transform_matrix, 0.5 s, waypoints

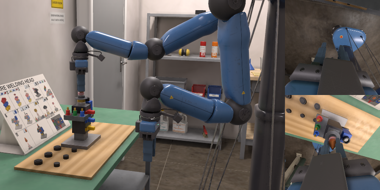R 658 37 1115, 0 0 -100, 50 -86 0, 21. L 291 325 969, 0 0 -100, 0 -100 0, 37. Base. Camera 75 1351 1395, 23 -95 -21, -97 -24 3
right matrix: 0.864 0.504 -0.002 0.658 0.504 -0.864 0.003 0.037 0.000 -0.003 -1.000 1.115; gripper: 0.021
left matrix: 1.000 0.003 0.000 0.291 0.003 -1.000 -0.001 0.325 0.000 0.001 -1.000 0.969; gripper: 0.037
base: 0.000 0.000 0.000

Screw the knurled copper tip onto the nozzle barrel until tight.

right matrix: 0.873 -0.488 0.001 0.658 -0.488 -0.873 0.002 0.037 0.000 -0.002 -1.000 1.114; gripper: 0.000
